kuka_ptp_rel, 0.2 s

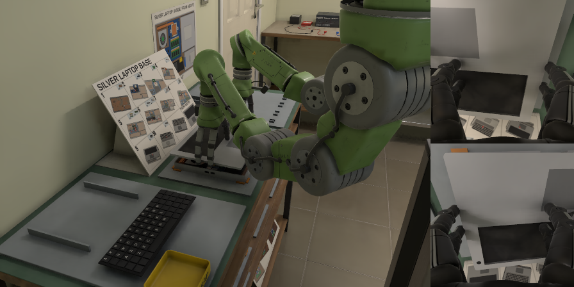R joints 27 -21 91 43 122 152 3, 444 -361 873, 0 10 -99, 0 99 10, 124, tips 19 -70 146, 18 70 147, -18 70 147, -18 -71 146. L joints -41 22 33 64 121 153 69, 464 -169 870, 0 -10 -100, 0 100 -10, 124, tips 18 70 147, 18 -70 147, -18 -70 147, -18 70 146. Torso joints 642. Base. Camera 122 709 1392, 31 -82 -47, -94 -35 -1

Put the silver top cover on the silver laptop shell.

R: PTP_REL {A1 1.03, A2 -0.59, A3 -0.07, A4 0.80, A5 -0.29, A6 0.30, A7 -1.54}
R: GRIP(109.6)
L: PTP_REL {A1 -0.90, A2 0.13, A3 -0.40, A4 0.27, A5 0.06, A6 -0.19, A7 1.01}
L: GRIP(109.1)
SET_torso({t1 -0.9})
